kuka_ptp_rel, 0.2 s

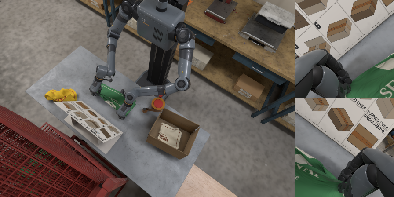R joints 14 26 -36 93 4 -62 47, 586 -166 26, -1 1 -100, 100 -5 -1, 1, tips 16 36 123, 24 52 125, 6 56 124, -13 54 122. L joints 48 41 -80 88 20 -52 80, 610 96 25, -2 1 -100, -100 5 2, 0, tips 16 -39 122, 24 -49 123, 6 -54 125, -13 -55 122. Torso joints 737. Base. Camera 907 447 1299, -37 -19 -91, -58 81 7

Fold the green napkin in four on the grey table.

R: PTP_REL {A1 0.21, A2 0.08, A3 0.15, A4 0.04, A5 0.26, A6 -0.14, A7 -0.17}
R: GRIP(37.8)
R: SET_thumb({thumb_x -0.6, thumb_y -15.4, thumb_z 1.7})
R: SET_index({index_x 1.3, index_y 11.9, index_z 0.5})
R: SET_middle({middle_x 0.0, middle_y 10.0, middle_z 0.2})
R: SET_ring({ring_x -0.6, ring_y 8.2, ring_z -1.0})
L: PTP_REL {A1 0.19, A2 -0.08, A3 0.11, A4 -0.04, A5 0.23, A6 -0.14, A7 -0.18}
L: GRIP(37.3)
L: SET_thumb({thumb_x -0.5, thumb_y 14.3, thumb_z 1.9})
L: SET_index({index_x 0.6, index_y -9.4, index_z 0.8})
L: SET_middle({middle_x 0.0, middle_y -10.4, middle_z 0.4})
L: SET_ring({ring_x -0.6, ring_y -8.9, ring_z -0.9})
